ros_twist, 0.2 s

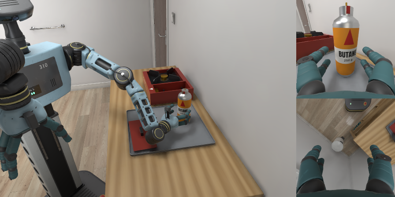R 529 -210 351, 0 0 -100, 0 100 0, 112, tips 19 -66 131, 19 66 131, -19 66 131, -19 -66 131. L 551 435 90, 0 100 0, 100 0 1, 80, tips 18 48 131, 19 -48 131, -19 -48 131, -19 48 132. Camera 955 -316 685, -54 67 -52, 80 60 -5

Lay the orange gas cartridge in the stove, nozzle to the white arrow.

right_twist: {linear: {x: 0.000, y: 0.000, z: 0.000}, angular: {x: 0.00, y: 0.00, z: 0.00}}
right_gripper: {position: 0.112}
right_thumb: {thumb_x: 0.000, thumb_y: 0.000, thumb_z: 0.000}
right_index: {index_x: 0.000, index_y: 0.000, index_z: 0.000}
right_middle: {middle_x: 0.000, middle_y: 0.000, middle_z: 0.000}
right_ring: {ring_x: 0.000, ring_y: 0.000, ring_z: 0.000}
left_twist: {linear: {x: 0.001, y: 0.069, z: 0.002}, angular: {x: 0.01, y: 0.02, z: 0.04}}
left_gripper: {position: 0.080}
left_thumb: {thumb_x: 0.000, thumb_y: 0.000, thumb_z: 0.000}
left_index: {index_x: 0.000, index_y: 0.000, index_z: 0.000}
left_middle: {middle_x: 0.000, middle_y: 0.000, middle_z: 0.000}
left_ring: {ring_x: 0.000, ring_y: 0.000, ring_z: 0.000}
